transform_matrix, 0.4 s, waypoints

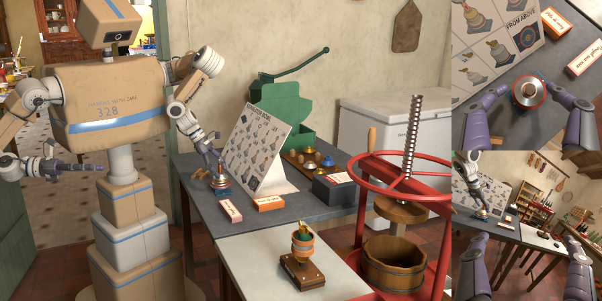R 357 -234 1062, 55 83 -9, 78 -47 41, 126, tips 0 -74 146, 0 74 147. L 353 244 901, 46 30 -84, 54 -84 0, 66, tips 0 42 146, 0 -41 146. Base. Camera 1397 -589 1492, -72 60 -36, 65 76 -3
right matrix: -0.301 0.780 0.548 0.357 0.292 -0.472 0.832 -0.234 0.908 0.411 -0.086 1.062; gripper: 0.126; thumb: 0.000 -0.074 0.146; index: 0.000 0.074 0.147
left matrix: 0.703 0.543 0.459 0.353 0.455 -0.840 0.295 0.244 0.546 0.002 -0.838 0.901; gripper: 0.066; thumb: 0.000 0.042 0.146; index: 0.000 -0.041 0.146
base: 0.000 0.000 0.000

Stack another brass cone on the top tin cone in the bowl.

right matrix: -0.300 0.780 0.548 0.357 0.295 -0.471 0.831 -0.234 0.907 0.411 -0.089 1.062
left matrix: 0.714 0.490 0.500 0.399 0.400 -0.872 0.283 0.308 0.574 -0.002 -0.819 1.022; gripper: 0.067
